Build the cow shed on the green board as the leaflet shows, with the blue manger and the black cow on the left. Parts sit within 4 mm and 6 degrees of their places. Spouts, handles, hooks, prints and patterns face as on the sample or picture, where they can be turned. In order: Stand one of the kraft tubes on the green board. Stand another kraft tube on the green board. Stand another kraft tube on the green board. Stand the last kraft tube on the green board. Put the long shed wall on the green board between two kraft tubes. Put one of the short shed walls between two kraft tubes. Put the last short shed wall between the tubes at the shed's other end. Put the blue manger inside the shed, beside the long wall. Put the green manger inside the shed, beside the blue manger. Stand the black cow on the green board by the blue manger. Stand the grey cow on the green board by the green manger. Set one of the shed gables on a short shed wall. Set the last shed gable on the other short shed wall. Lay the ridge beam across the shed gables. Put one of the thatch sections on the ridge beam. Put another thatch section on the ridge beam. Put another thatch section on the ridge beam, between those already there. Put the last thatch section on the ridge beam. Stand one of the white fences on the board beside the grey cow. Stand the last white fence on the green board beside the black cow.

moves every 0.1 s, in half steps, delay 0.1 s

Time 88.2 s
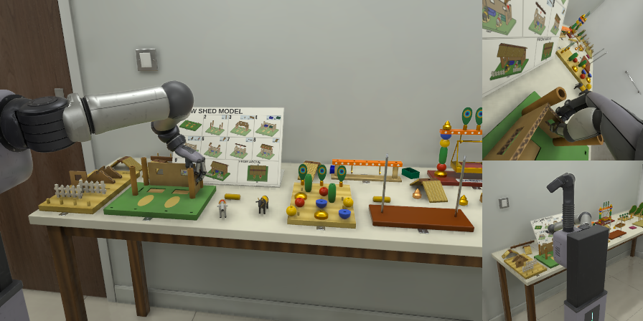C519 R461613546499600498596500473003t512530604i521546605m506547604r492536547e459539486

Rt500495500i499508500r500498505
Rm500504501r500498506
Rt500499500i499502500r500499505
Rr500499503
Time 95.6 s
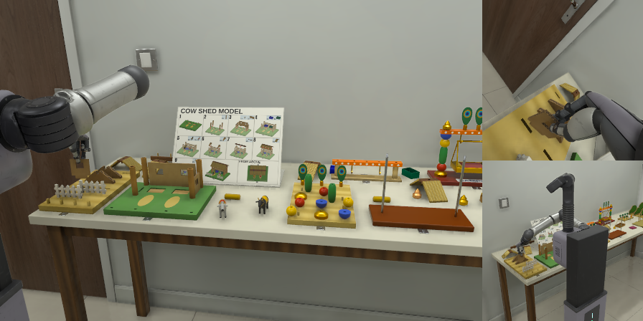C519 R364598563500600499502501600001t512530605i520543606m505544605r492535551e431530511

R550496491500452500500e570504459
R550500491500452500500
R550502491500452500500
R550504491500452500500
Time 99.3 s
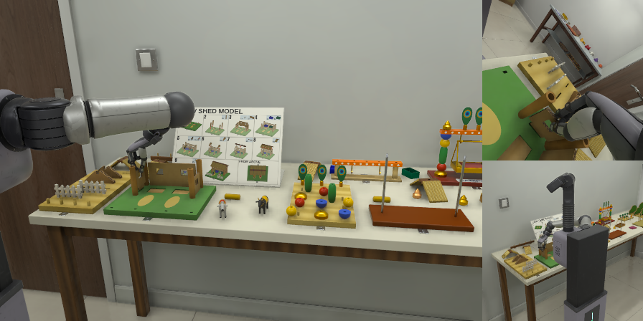C519 R413606555497600501401497514001t513531605i520545606m505544605r492535551e459545486

hold
Rt500507498i499496499m500497499
hold
hold
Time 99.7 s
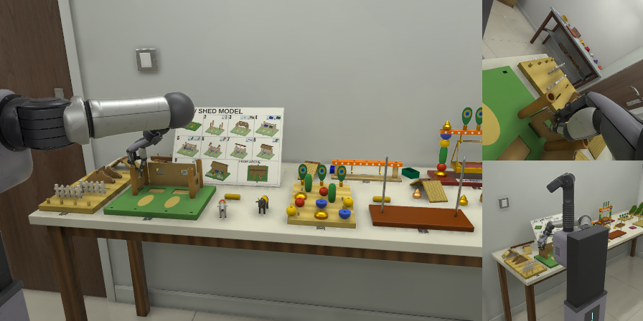C519 R413606555496600501401496514001t513531605i520545606m505545606r492535551e459545486

hold
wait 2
R498500499503504500500e505510491
R500502497504508501500e508508486
R500506497503508500500
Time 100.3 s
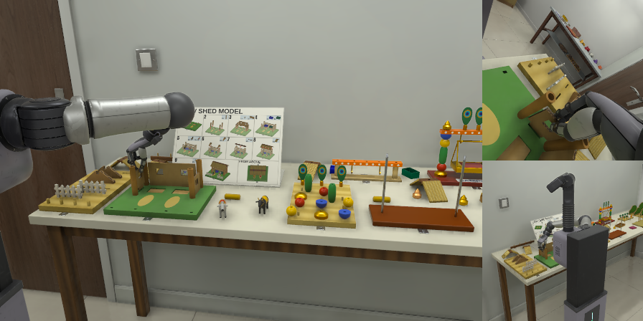C519 R413606555496600502401496515001t513531605i520545606m505545606r492535551e460546485

R500508497503506500500
R498510499
R498512499
R498510499
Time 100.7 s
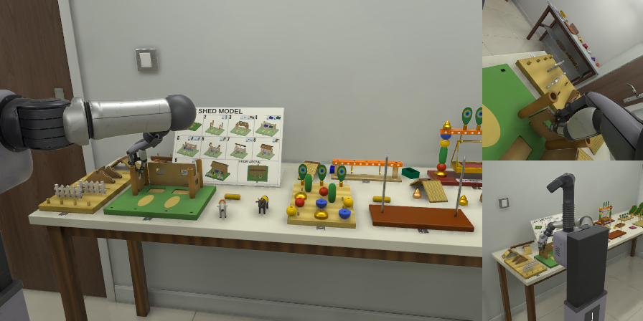C519 R413608555496600503402496518001t513531605i520545606m505545606r492535551e460546484

hold
hold
hold
R498508499t500510497i499496498m500495497
R497514498500502497500t502519493i498491497m500491495
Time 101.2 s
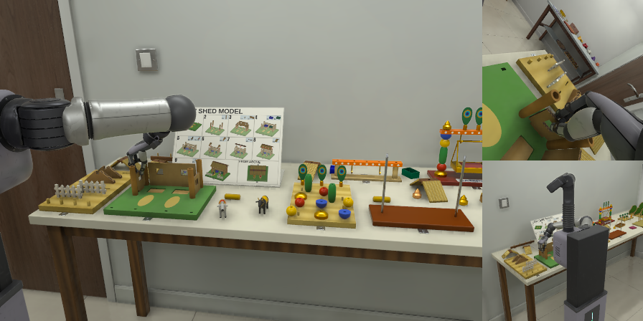C519 R413609555496600504402496518001t512531605i520544606m505544606r492535551e460547484

R497520498t503529486i496486494m499486492r500500499
R498522499t504532483i496484493m498485491r500500498
Ri497484492
Ri500483492r500500498
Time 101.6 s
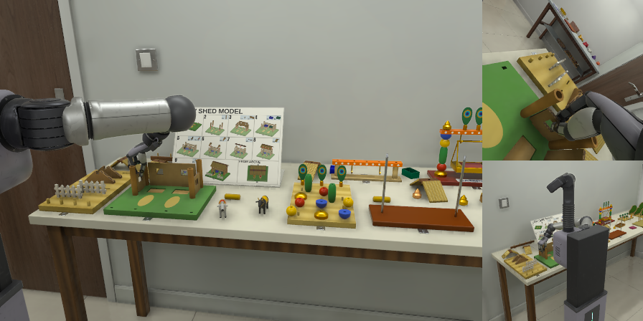C519 R413611555497600504402497519000t512533604i516544606m506544605r492535550e460547485

Rr500501498
Ri496485493m498485491
hold
hold
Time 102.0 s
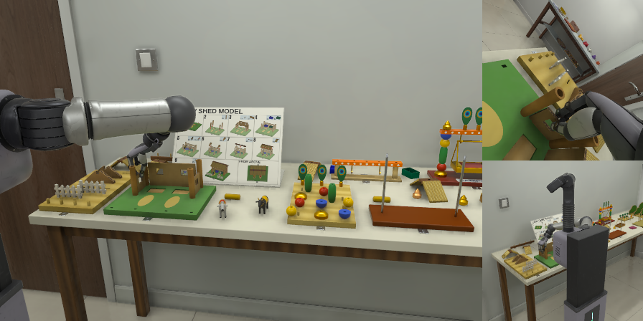C519 R413611555497600504402497519000t513533604i521544606m505544605r492536547e460547485

Rt501516494i497492497m500492496
Rt500501500i499500500m501500500
Rt500499500i499501500m501501500
Rt500498500i500503500m500503500
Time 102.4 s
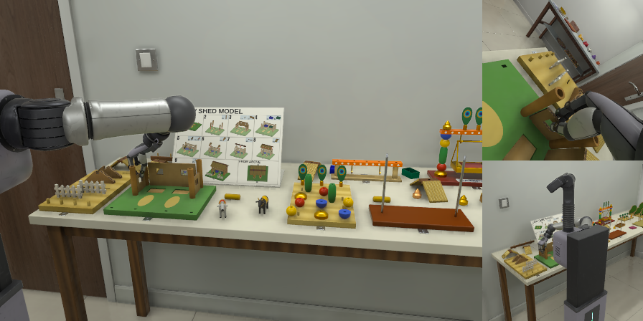C519 R413611555497600504402497519002t512531605i521545606m506545605r492536547e460547485

Rt500497500i500504500m500504500
Rt500493500i500510500m500508500r500499502
Rt500494499i499508499m499507500r500499504
Rt500497499r500498505
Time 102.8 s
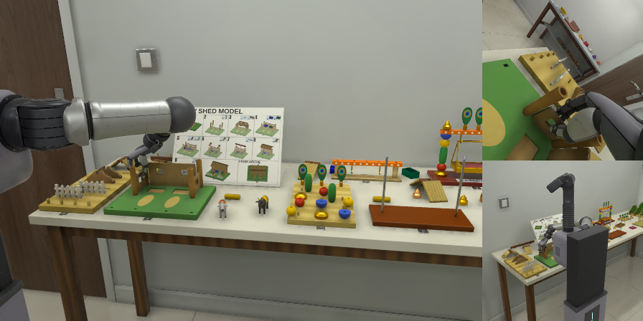C519 R413612555497600503402497519014t512525605i520553606m506552605r492535549e460548485

Rt500499500r500499505
Rr500499504
hold
Rr500500502
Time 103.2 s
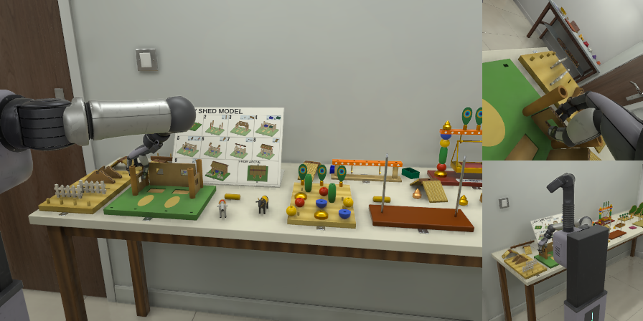C519 R413612555497600503402497519017t512524605i520555605m505554605r492534555e460548485

Ri500499500
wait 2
R497478500
R498454499
R498424499
R504406495500502500500t500503500i500498500m500498500
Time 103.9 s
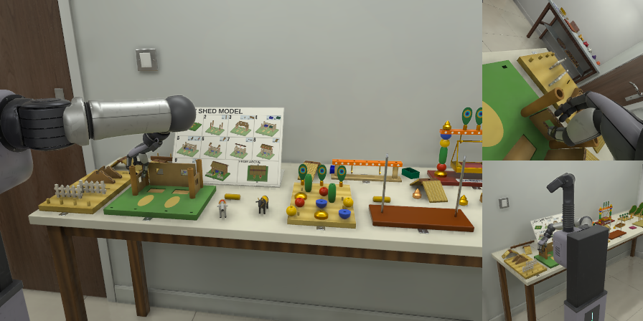C519 R413608555497600504402497519017t512524605i520554605m505554605r492534556e461545484

R529406479500508500500t501509498i500497499m500497499r500500499
R558420459498514499500t500502500i500498500m500498500r499500500e532480433
R584446441497520500500r499500500
R600470434497524500500r500500501
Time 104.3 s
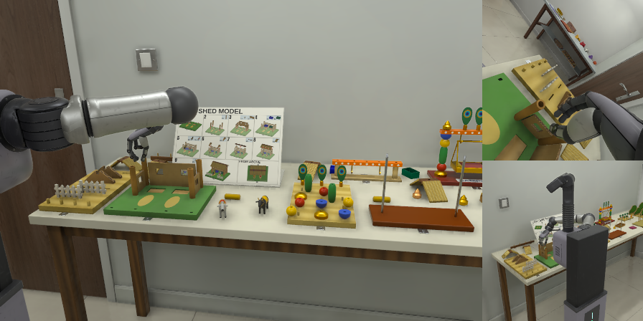C519 R419593551498600503403497524010t513529604i520551605m505552605r491534555e465541475

R605486430498526499500
R608494427498526499500
R608498427497526498500
R608498427497526498500
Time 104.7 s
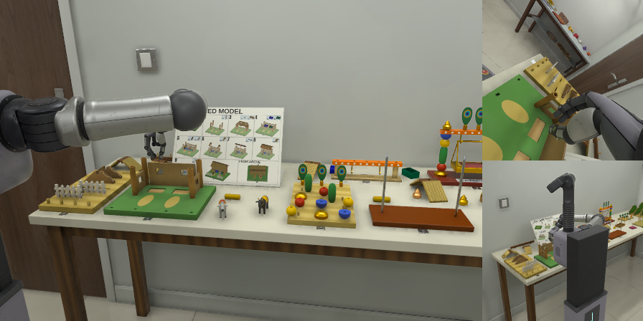C519 R437591539498600503408497538012t512527605i520551605m505552605r492534556e469541457

R609500428496526499500
R609498428497526500500
R609498428498526499500
R607498428497526498500
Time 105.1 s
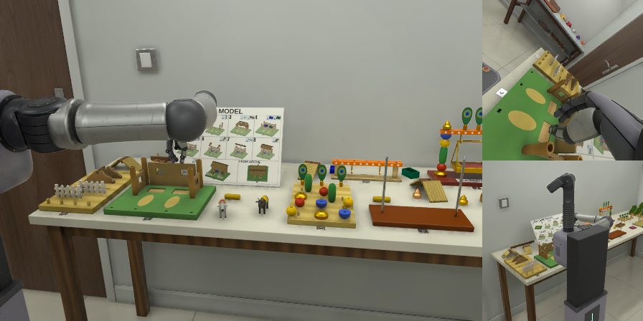C519 R455591527499600502415498552012t512527605i520551605m505552605r492534556e470544442

R603498430497526498500
R596498438497524498500
R578500449498518499500
R558500462498514499500
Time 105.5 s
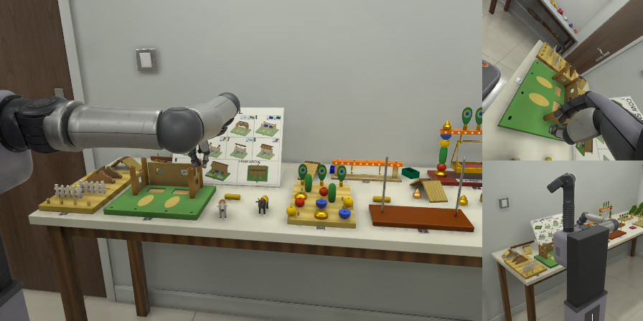C519 R473591516500600500423500564012t512527605i520551605m505552605r492534556e468546433

R533498477
hold
hold
hold
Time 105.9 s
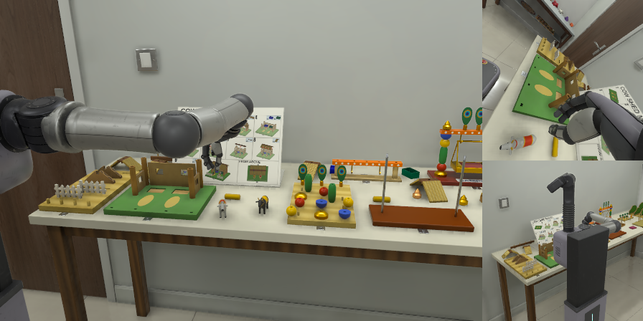C519 R479591512500600500426500567012t512527605i520551605m505552605r492534556e468546431

hold
hold
hold
R498500503
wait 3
R497498500
